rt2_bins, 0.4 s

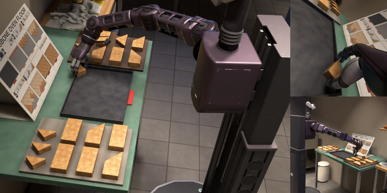R 521 -412 832, 8 8 -99, 60 79 11, 54, tips 13 6 105, 20 73 105, 5 72 105, -9 34 56, -18 33 50. Base. Camera 424 962 1876, -11 -75 -65, -99 7 8

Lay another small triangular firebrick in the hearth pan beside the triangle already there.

0 128 126 151 126 133 123 85 128 128 128 128 128 128 128 128 128 128 128 128 128 128 128 128 128 128
